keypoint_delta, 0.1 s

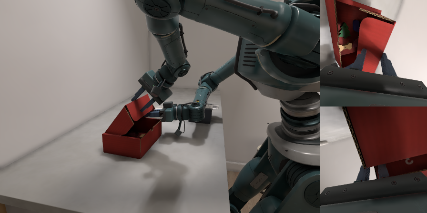R -54 266 857, -96 11 27, -28 -2 -96, 20. L -75 193 740, -63 69 35, -66 -72 22, 38. Base. Camera 362, 0 27 96, 100 0 0

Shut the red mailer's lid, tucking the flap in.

R510498493500500501499500501 L500501500502502499496496501 B500500500
